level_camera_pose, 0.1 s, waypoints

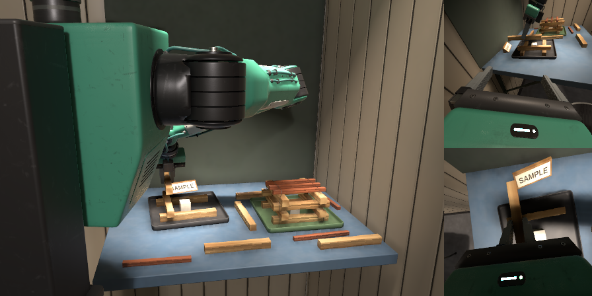R -184 407 1154, -10 89 44, 98 0 22, 21. L -474 398 1029, 83 24 50, 43 30 -85, 110. Base. Camera 510, 0 25 97, 100 0 0
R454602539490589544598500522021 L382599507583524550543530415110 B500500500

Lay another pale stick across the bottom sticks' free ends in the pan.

R474602536492589544598500519000 L382599507583524550543531415110
